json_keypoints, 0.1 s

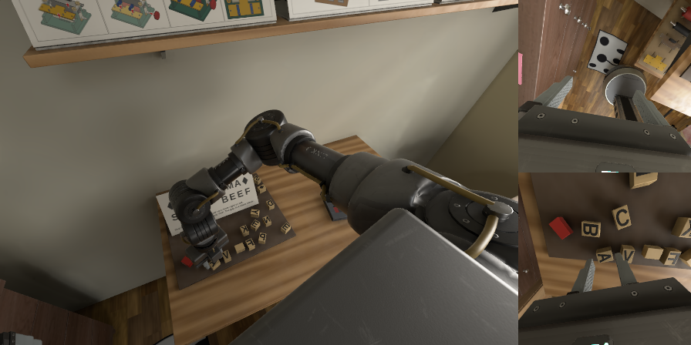R 419 -81 56, 0 0 -100, 17 -99 0, 38. L 399 346 204, 0 0 -100, 0 -100 0, 110. Base. Head -35 47. Camera 115 -45 745, 56 -39 -73, -57 -82 0
{"right": {"points": [418.5, -81.4, 176.4, 413.8, -52.5, 56.5, 423.4, -109.7, 56.4]}, "left": {"points": [399.1, 345.7, 323.5, 399.0, 280.6, 203.6, 399.1, 410.6, 203.5]}, "base": [0.0, 0.0, 0.000], "head": [-0.609, 0.823]}

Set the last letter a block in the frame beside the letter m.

{"right": {"points": [418.3, -81.8, 172.2, 413.5, -53.0, 52.3, 423.3, -110.2, 52.2]}, "left": {"points": [399.1, 345.3, 323.7, 399.0, 280.2, 203.8, 399.0, 410.2, 203.7]}}
